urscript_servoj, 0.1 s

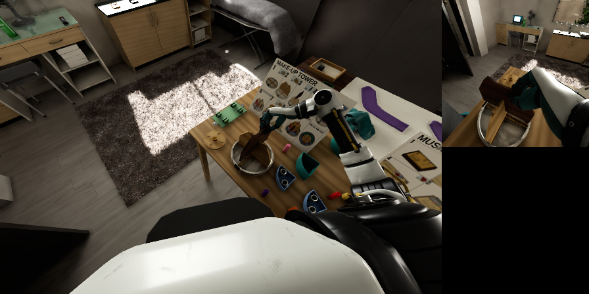R joints 8 47 103 96 -77 -16, 414 -270 194, -25 51 -82, 79 60 13, 0, tips 16 39 124, 22 55 126, 4 53 125, -13 50 122, -27 50 109. Torso joints 433. Base. Head -11 59. Camera 59 -19 721, 51 -10 -86, -19 -98 0
servoj([0.1466, 0.8288, 1.7954, 1.6761, -1.3475, -0.2803])
rq_move(255)
set_thumb([0.016, 0.039, 0.124])
set_index([0.022, 0.055, 0.126])
set_middle([0.004, 0.053, 0.125])
set_ring([-0.013, 0.050, 0.122])
set_little([-0.027, 0.050, 0.109])
set_torso([0.433])
set_base([0.000, 0.000, 0.0000])
set_head([-0.1948, 1.0229])

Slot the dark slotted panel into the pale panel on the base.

servoj([0.1468, 0.8161, 1.7827, 1.6667, -1.3514, -0.2938])
set_thumb([0.010, 0.071, 0.108])
set_index([0.019, 0.031, 0.114])
set_middle([0.005, 0.044, 0.120])
set_ring([-0.011, 0.044, 0.119])
set_base([0.000, 0.000, -0.0001])
